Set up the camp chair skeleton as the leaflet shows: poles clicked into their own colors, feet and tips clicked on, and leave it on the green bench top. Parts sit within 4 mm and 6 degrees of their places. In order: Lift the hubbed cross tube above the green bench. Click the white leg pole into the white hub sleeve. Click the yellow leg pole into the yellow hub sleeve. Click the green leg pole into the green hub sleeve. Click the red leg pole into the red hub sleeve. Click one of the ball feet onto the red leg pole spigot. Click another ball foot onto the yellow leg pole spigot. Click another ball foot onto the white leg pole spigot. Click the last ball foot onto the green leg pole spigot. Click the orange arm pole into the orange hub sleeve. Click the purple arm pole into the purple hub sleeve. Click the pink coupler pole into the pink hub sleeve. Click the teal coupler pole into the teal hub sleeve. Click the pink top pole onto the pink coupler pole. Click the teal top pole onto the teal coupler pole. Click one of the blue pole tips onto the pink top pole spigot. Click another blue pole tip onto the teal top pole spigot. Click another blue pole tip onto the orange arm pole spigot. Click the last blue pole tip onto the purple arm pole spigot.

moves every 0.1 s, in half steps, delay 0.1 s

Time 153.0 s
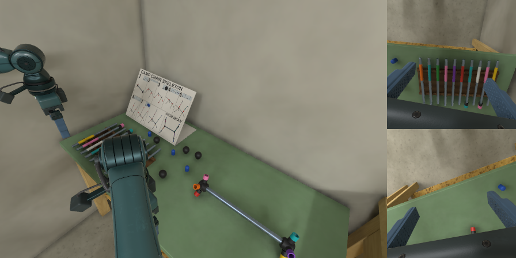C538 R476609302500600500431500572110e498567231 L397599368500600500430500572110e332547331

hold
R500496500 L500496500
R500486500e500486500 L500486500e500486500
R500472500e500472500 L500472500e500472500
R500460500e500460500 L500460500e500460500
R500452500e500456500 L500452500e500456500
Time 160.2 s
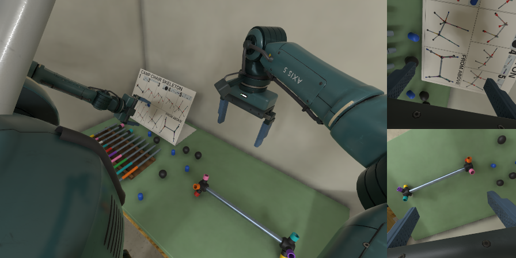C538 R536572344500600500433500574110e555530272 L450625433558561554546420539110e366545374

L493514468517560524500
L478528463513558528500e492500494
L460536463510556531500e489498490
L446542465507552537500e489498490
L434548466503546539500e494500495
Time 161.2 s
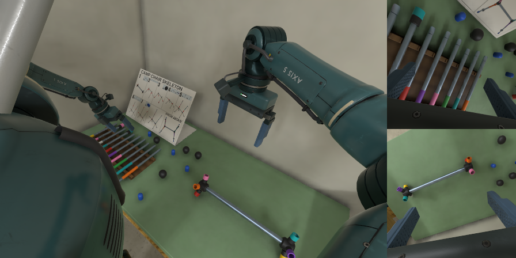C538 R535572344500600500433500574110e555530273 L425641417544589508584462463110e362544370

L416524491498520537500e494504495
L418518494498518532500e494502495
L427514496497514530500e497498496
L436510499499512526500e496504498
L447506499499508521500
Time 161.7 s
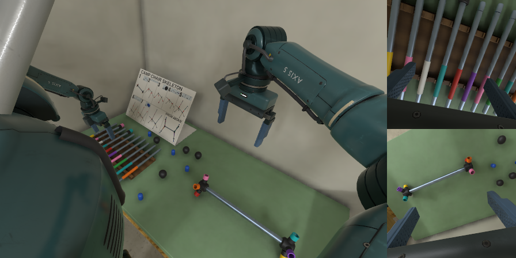C538 R535572344500600500433500574110e555530273 L401647415512599501584490447110e360544368

L458504500499506517500
L470504499498504513500
L482502500500502509500
hold
hold
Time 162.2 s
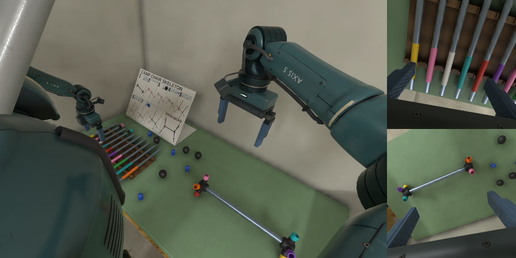C538 R536572344500600500433500574110e555530273 L393648415500600500582500443110e360544368

R507512494498506499460 L501500498500500500460
R519530489497516501460 L501500498498500499460
R537558478496530500460 L501500498498500499460
R550580469494540499460 L502498501501500498460
R557592465491546500460 L502500501501500498460
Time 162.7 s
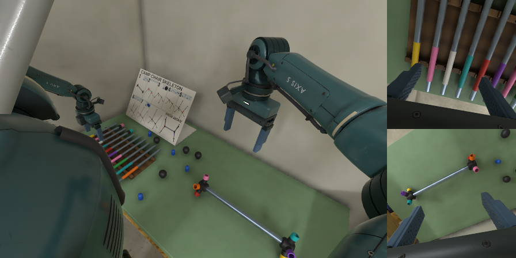C538 R539578341500600498442501581087e557533270 L393648415500600499582500443088e360544368

R557592465493548501460 L500500500500500500460
R558596461492550498466 L500500500500502500460
R561598460492552498500 L500500500500502500467
R558596461491550500500
R557594463491548500500
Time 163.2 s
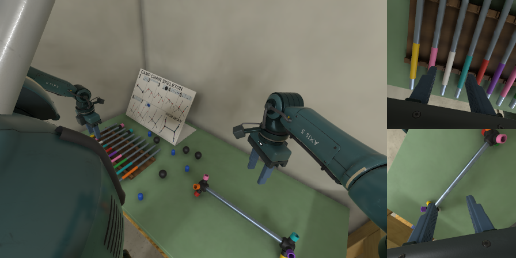C538 R557606330497600491488509599038e564547261 L393648415501600500582499442038e360544368

R559596464492550498500 L500500500
R560600462492552498500
R558598461494550499500
R557594465494548499500
R556590467492546498500
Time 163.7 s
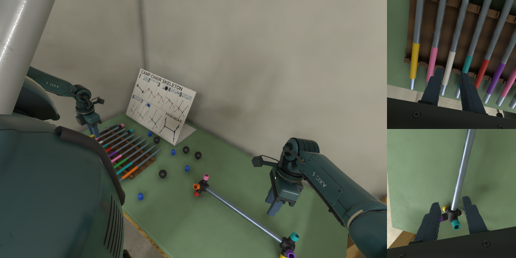C538 R572632320491599486533516593035e565560257 L393648415501600500582499442028e360544368

R552586469492544498500
R538564476494534499500
R525540485498522499500
R512518494501510498500
hold
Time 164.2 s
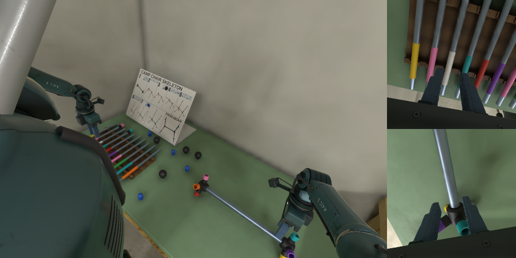C538 R582649313487598484560521577035e562569258 L393648415501600500582499442028e360544368

hold
hold
R498512499 L500514500
R497528496 L499530502499500502500
R494546495 L499550502
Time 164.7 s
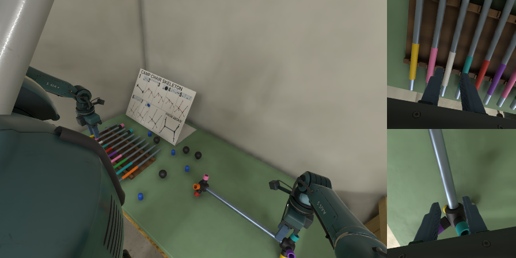C538 R582652313487598484560520577035e562570258 L393651415500600499582500443028e361546369

R494554493 L499560502
R494552493 L499556502
R494542493 L499544502501498503500
R495528496 L499528502
R499518497500500500464 L498518499500500500472
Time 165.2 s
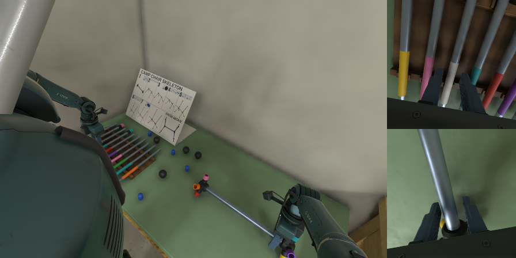C538 R581664311487598484560521577035e559576260 L393664416499600499582501443028e366553374

R498508499 L498508499
hold
hold
hold
hold
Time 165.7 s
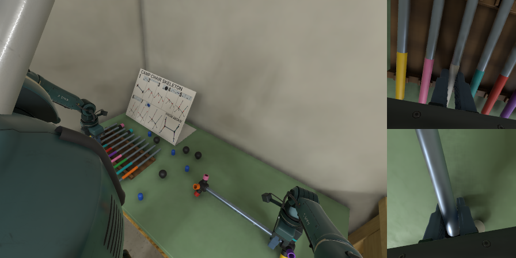C538 R581665311487598484560521577018e558577260 L392665415499600499582500443011e366553374

R500498500 L500498500
R499488502 L500484500
R496474503503500504500 L503468499
R482458514511502514500 L508448497499498497500
R467448522523504526500 L519438493498496495500
R451450534534504536500 L550440484495492487500
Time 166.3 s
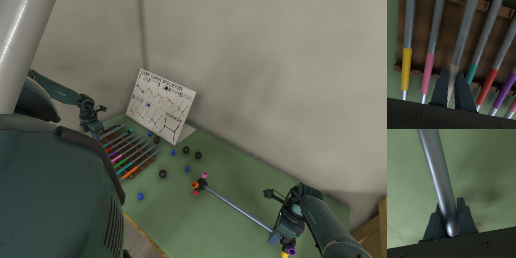C538 R577657314479597491559520578018e562574256 L394655415501600499583499444011e363548371

R444460538538504542500 L583450471491488478500
R441464541540504546500 L607462462487484472500
R440462542540506546500 L619470459487482467500
R438460541542506547500e497526474 L621472460487482467500
R437456543542506547500e490532480 L616472460487482467500
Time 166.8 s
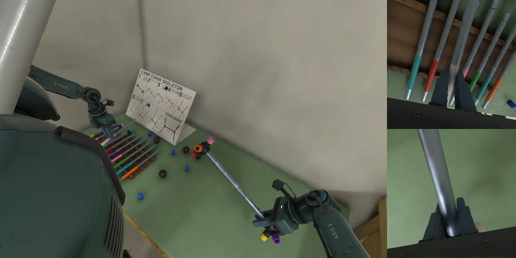C538 R561647325443578526556513582018e562579247 L421645406526596491586473458011e362547370

R441456541542506547500e485540486 L618472461488482465500
R442456539540506546500 L623470461486482464500
R444456538538506545500 L625470460486482464500
R445454536539504543500 L625470460486480464500
R445454536541504544500 L624468459486480464500
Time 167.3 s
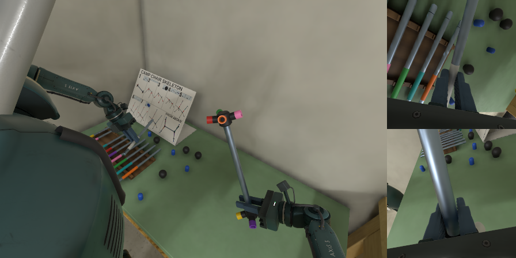C538 R547635335421534551556505583018e557590245 L454637395556582487579442478011e366551374

R449456533539504543500 L621468460486480464500
R461466526528504533500 L617468463487482467500
R476478517518504522500 L615468464489482468500e541528526
R489490508 L615466464489482468500
L616466465487482467500
